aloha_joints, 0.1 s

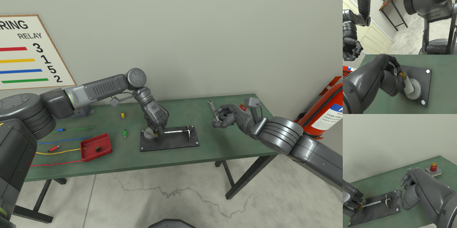R joints 35 57 -41 132 -147 56 -77, 454 -135 1002, 26 72 -64, 94 -34 0, 5, tips 17 33 106, 18 62 108, 7 44 74, -10 41 66, -21 39 59. L joints 82 28 -89 77 121 -81 -86, 446 75 923, -1 -2 -100, 64 77 -2, 2, tips 18 -34 106, 21 -57 108, 7 -45 63, -10 -43 56, -22 -42 51. Torso joints 314. Head 2 45. Camera 85 4 1406, 69 2 -72, 3 -100 0
[1.433, 0.491, -1.547, 1.335, 2.107, -1.408, -1.509, 0.03, 0.018, -0.034, 0.106, 0.021, -0.057, 0.108, 0.007, -0.045, 0.063, -0.010, -0.043, 0.056, -0.022, -0.042, 0.051, 0.603, 0.994, -0.716, 2.297, -2.574, 0.983, -1.351, 0.05, 0.017, 0.033, 0.106, 0.018, 0.062, 0.108, 0.007, 0.044, 0.074, -0.010, 0.041, 0.066, -0.021, 0.039, 0.059, 0.314, 0.031, 0.779]

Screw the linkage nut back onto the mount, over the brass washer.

[1.434, 0.490, -1.549, 1.335, 2.107, -1.410, -1.504, 0.01, 0.020, -0.048, 0.099, 0.021, -0.046, 0.100, 0.007, -0.045, 0.063, -0.010, -0.042, 0.056, -0.022, -0.042, 0.051, 0.603, 0.995, -0.716, 2.298, -2.574, 0.983, -1.351, 0.05, 0.017, 0.033, 0.106, 0.018, 0.061, 0.107, 0.006, 0.044, 0.075, -0.010, 0.041, 0.066, -0.021, 0.039, 0.059, 0.314, 0.030, 0.778]
